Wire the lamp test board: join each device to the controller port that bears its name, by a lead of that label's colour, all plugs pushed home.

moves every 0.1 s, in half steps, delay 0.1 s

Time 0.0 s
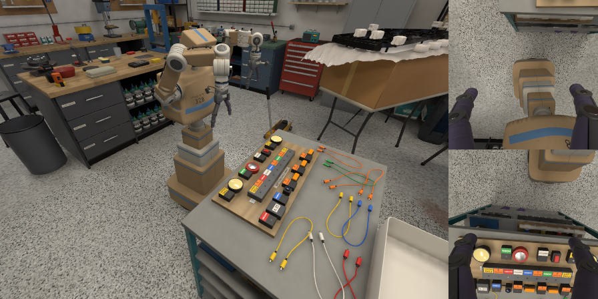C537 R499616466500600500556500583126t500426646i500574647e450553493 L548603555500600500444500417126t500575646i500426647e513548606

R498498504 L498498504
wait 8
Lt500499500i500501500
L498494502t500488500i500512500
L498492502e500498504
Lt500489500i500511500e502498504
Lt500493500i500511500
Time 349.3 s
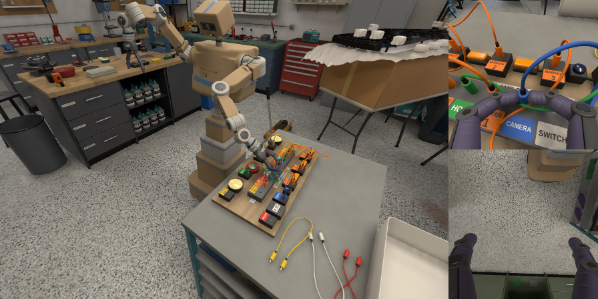C537 R376581554499600498579500438126t500426646i500574647e406520602 L569662429577557471465500406008t500513631i500489632e499596499

L500496502
hold
hold
hold
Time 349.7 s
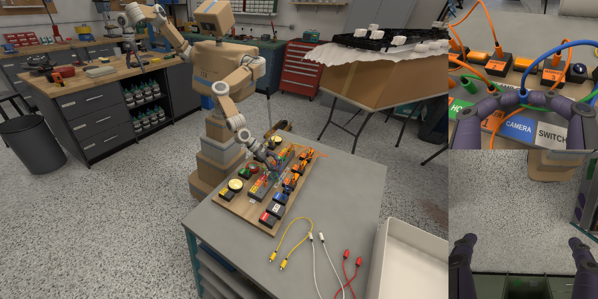C537 R376581554499600498579500438126t500426646i500574647e406520602 L569662429577557471465501406008t500513631i500489632e499596499

hold
Lt500480485i500530475
L500500502t500483488i500526480
L500504502t500487491i500522485
L500506502t500488492i500520487
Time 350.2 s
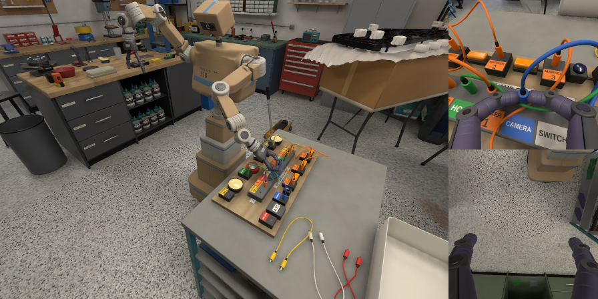C537 R376581554499600498579500438126t500426646i500574647e406520602 L569662429577557471465501406008t500513631i500489632e499596499

L500510502t500486491i500523485
L500514502t500484489i500525482
L500516502t500482487i500528478
L500518502t500480486i500530476
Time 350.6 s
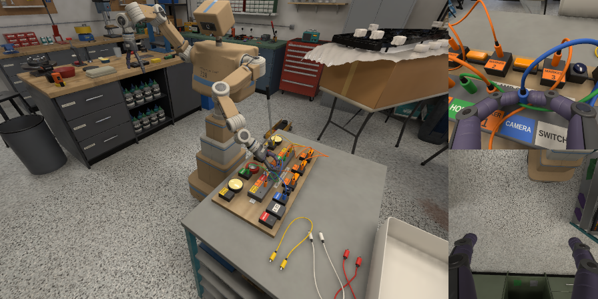C537 R376581554499600498579500438126t500426646i500574647e406520602 L569663429577556471465500406008t500513630i500489632e499597499

L500520502t500479484i500532473
L502520502
L502518502
L502522502
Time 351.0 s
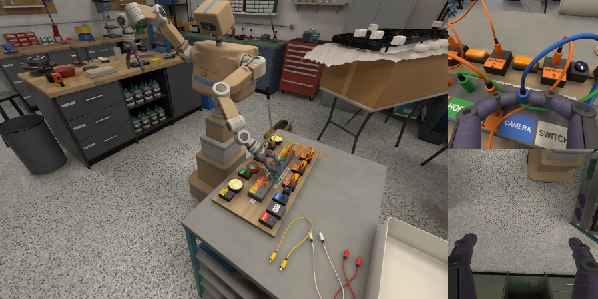C537 R375581555499600498579500438126t500426646i500574647e406520602 L569664429577556471465500406008t500512630i500488632e500597499

L502524502
L502528502
L502532502
L504500500500500500500
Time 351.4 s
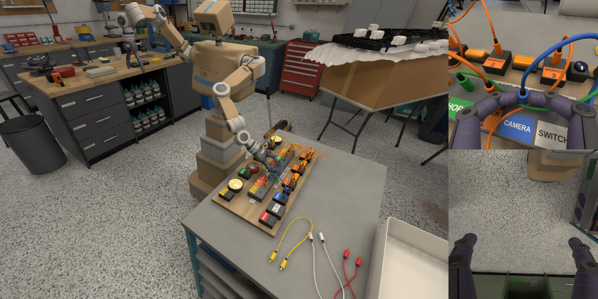C537 R375581555499600498579500438126t500426646i500574647e406520602 L569664429578556471465500406008t500512630i500488631e500598498

L502500502502500502500
hold
hold
hold
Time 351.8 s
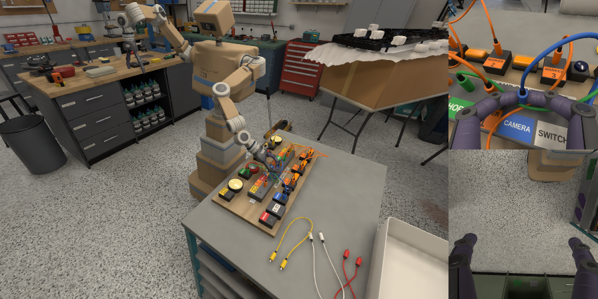C537 R376581554499600498579500438126t500426646i500574647e406520602 L569664429577557472465501406008t500512630i500488632e500597499

hold
L502498502
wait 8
Lt500481487i500530477
L502496502500502502500t500485490i500526482e504524504
Lt500488492i500522486e507540511
